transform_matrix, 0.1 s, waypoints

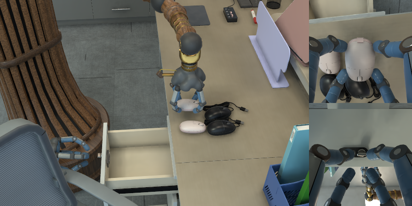R 539 -198 611, 70 69 -19, -40 60 69, 40, tips 0 -30 179, 30 0 178, 0 30 179, -29 0 179. L 793 159 811, 0 0 -100, -99 10 0, 72, tips 0 45 179, 46 -1 178, 2 -46 179, -44 1 178. Camera 1442 -749 1818, -50 55 -67, 75 66 -2
right matrix: -0.595 -0.402 0.696 0.539 0.406 0.597 0.692 -0.198 -0.694 0.694 -0.192 0.611; gripper: 0.040; thumb: 0.000 -0.030 0.179; index: 0.030 0.000 0.178; middle: 0.000 0.030 0.179; ring: -0.029 0.000 0.179
left matrix: -0.104 -0.995 0.002 0.793 -0.995 0.104 -0.004 0.159 0.003 -0.003 -1.000 0.811; gripper: 0.072; thumb: 0.000 0.045 0.179; index: 0.046 -0.001 0.178; middle: 0.002 -0.046 0.179; ring: -0.044 0.001 0.178

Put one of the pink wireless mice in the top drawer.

right matrix: -0.600 -0.399 0.694 0.539 0.403 0.599 0.692 -0.198 -0.691 0.695 -0.199 0.611; thumb: 0.000 -0.029 0.178; index: 0.031 0.000 0.178; middle: -0.001 0.029 0.178; ring: -0.029 0.001 0.178
left matrix: -0.107 -0.994 0.002 0.755 -0.994 0.107 -0.003 0.099 0.003 -0.003 -1.000 0.811; gripper: 0.057; thumb: 0.000 0.036 0.176; index: 0.032 0.002 0.174; middle: -0.001 -0.031 0.174; ring: -0.031 -0.004 0.174
